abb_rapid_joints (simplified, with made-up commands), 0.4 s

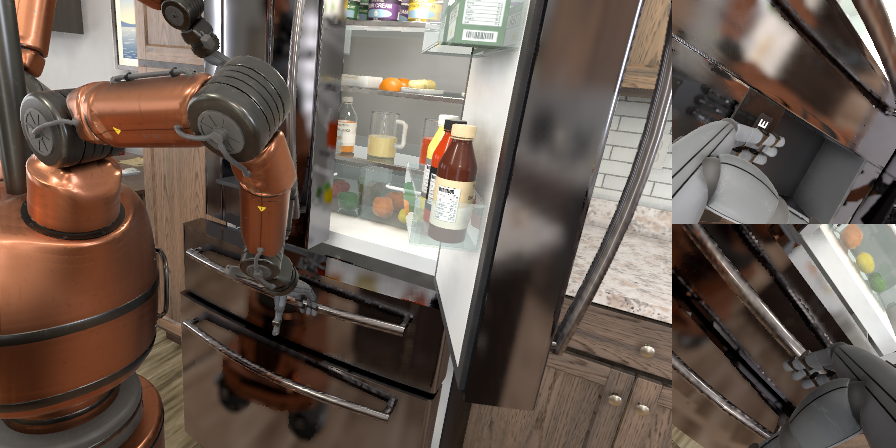R joints 74 55 27 126 -17 -24 -67, 348 -328 782, 3 0 -100, 97 25 3, 81, tips 13 -11 103, 18 89 104, 3 90 105, -11 90 102. L joints -28 10 6 118 -57 43 67, 427 38 1181, 0 0 -100, -100 0 0, 81, tips 13 10 103, 18 -89 104, 3 -89 105, -11 -90 102. Torso joints 169. Camera -184 -948 1270, 68 66 -32, 71 -70 8
T_ROB_R: MoveAbsJ [74.1,54.7,27.4,126.0,-17.1,-24.1,-66.7], v10, fine, tool0;
T_ROB_R: g_MoveTo 80.6;
T_ROB_R: Set_thumb [12.6,-10.5,103.2];
T_ROB_R: Set_index [17.8,89.0,104.3];
T_ROB_R: Set_middle [3.4,89.9,104.9];
T_ROB_R: Set_ring [-10.6,89.9,102.2];
T_ROB_L: MoveAbsJ [-27.7,9.8,5.5,118.1,-57.3,42.7,66.9], v10, fine, tool0;
T_ROB_L: g_MoveTo 80.6;
T_ROB_L: Set_thumb [12.6,10.3,103.3];
T_ROB_L: Set_index [17.8,-89.0,104.3];
T_ROB_L: Set_middle [3.4,-89.5,105.3];
T_ROB_L: Set_ring [-10.6,-90.1,102.1];
Set_torso [169.4];

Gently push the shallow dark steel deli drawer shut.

T_ROB_R: MoveAbsJ [66.8,61.7,23.2,117.4,-14.1,-24.0,-67.1], v150, fine, tool0;
T_ROB_R: Set_thumb [12.5,-10.3,103.3];
T_ROB_R: Set_middle [3.5,89.7,104.9];
T_ROB_L: MoveAbsJ [-27.7,9.8,5.6,118.2,-57.3,42.8,66.9], v10, fine, tool0;
